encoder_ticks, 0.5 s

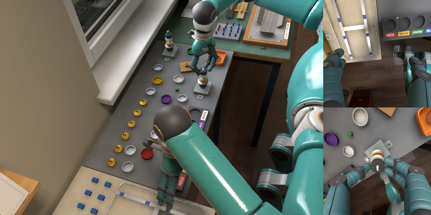R joints 124 41 -66 98 98 -100 -160, 472 10 113, 0 0 -100, -41 -91 0, 26, tips 0 -22 146, 12 21 146, -12 21 146. L joints -51 92 103 115 111 -104 115, 331 460 175, 0 0 -100, 0 -100 0, 126, tips 0 75 145, 12 -74 147, -12 -74 147. Torso joints 306. Base. Camera 154 717 834, 39 -51 -77, -86 -50 -11
3463,2514,1300,3161,3164,910,223,26,0,-22,146,12,21,146,-12,21,146,1468,3100,3222,3358,3315,866,3353,126,0,75,145,12,-74,147,-12,-74,147,306,0,0,2048

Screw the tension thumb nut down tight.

3466,2514,1298,3161,3164,910,167,4,0,-8,141,12,11,144,-12,10,144,1469,3100,3222,3359,3315,866,3353,126,0,75,145,12,-74,147,-12,-74,147,306,0,0,2048
